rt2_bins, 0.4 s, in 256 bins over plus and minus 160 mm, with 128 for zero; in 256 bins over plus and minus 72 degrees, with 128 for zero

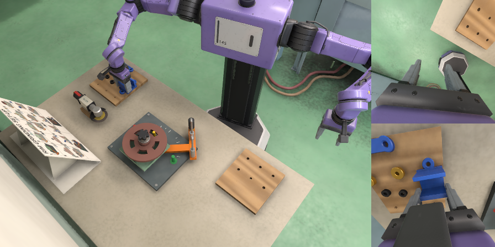R 381 -458 865, 0 0 -100, 23 97 0, 60. L 401 451 1022, 0 0 -100, 1 -100 0, 59. Base. Camera 1121 276 1965, -50 -28 -82, -43 90 -4

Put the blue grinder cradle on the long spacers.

0 142 165 158 128 128 136 120 128 128 128 128 128 128 94 128 128 128
